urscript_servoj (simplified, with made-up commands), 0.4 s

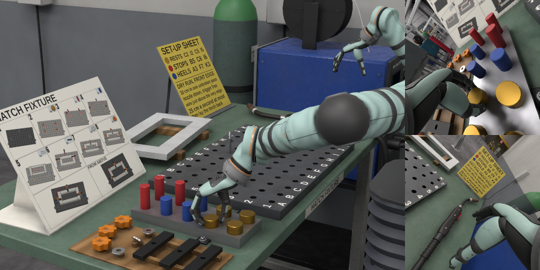R joints 19 59 31 122 112 -137 72, 407 -437 189, 0 0 -100, 100 -8 0, 81, tips 13 -10 103, 18 89 104, 3 90 105. L joints 43 98 -59 121 62 -69 112, 435 441 16, 0 0 -100, -82 -57 0, 29, tips 13 -19 104, 18 -61 105, 4 -60 105. Torso joints 250. Base. Camera -166 1516 623, 48 -82 -32, -86 -50 0
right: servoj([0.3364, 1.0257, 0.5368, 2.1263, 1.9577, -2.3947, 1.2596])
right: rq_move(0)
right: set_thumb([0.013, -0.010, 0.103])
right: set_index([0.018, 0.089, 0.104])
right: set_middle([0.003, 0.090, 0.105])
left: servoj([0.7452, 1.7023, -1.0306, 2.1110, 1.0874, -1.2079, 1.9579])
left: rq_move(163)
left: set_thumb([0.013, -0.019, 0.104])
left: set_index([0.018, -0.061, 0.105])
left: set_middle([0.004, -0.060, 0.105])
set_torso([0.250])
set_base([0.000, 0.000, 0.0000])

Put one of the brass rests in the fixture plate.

right: servoj([0.3354, 1.0254, 0.5382, 2.1267, 1.9582, -2.3948, 1.2592])
left: servoj([0.7634, 1.7315, -1.0162, 2.1282, 1.1330, -1.2182, 1.9411])
left: rq_move(211)
left: set_thumb([0.014, -0.037, 0.099])
left: set_index([0.018, -0.049, 0.102])
left: set_middle([0.004, -0.055, 0.103])
set_base([0.000, 0.000, -0.0004])
